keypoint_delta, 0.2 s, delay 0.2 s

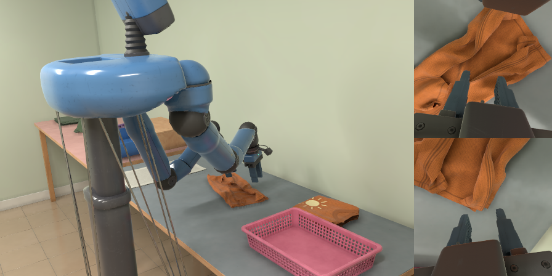R 184 651 1736, 15 99 6, 49 -13 86, 40. L 72 642 1799, 34 94 0, -47 17 -87, 39. Base. Camera 759, -2 25 97, 100 6 0

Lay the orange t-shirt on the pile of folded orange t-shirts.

R505495508506498485477504506 L496500467515497497487503518 B500500500
